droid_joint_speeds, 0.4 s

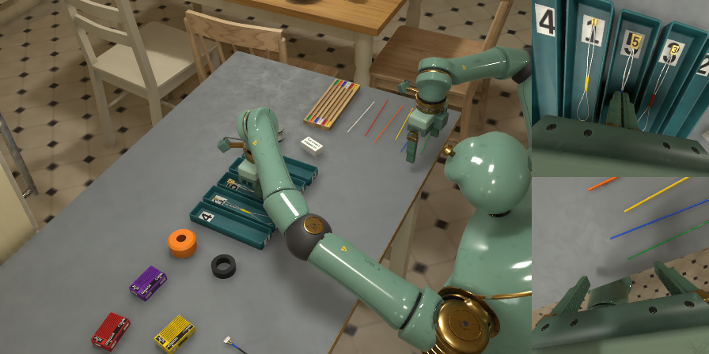R joints 151 52 -93 118 -106 125 -156, 504 -219 51, 0 -1 -100, 0 -100 1, 110. L joints 135 11 -91 46 142 -125 89, 746 134 24, 5 1 -100, 18 -98 0, 1. Torso joints 30. Camera 52 844 1032, 49 -52 -70, -76 -64 -6

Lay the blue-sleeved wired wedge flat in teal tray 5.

[0.00, 0.00, 0.00, 0.00, 0.00, 0.00, 0.00, 0.00, -0.03, 0.03, 0.00, 0.06, -0.04, 0.04, 0.00, 1.00, 0.000]
